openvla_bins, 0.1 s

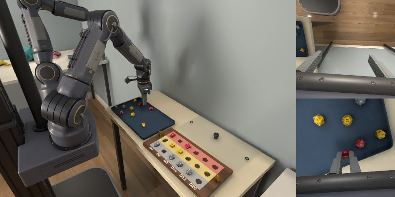R -22 18 1042, 3 87 50, -27 -47 84, 15. L -306 -270 1147, 2 87 49, -53 -41 74, 110. Base. Camera 1363, -2 -87 -49

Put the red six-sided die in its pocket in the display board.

133 127 117 128 124 126 0 128 128 128 128 128 128 255 128 128 128
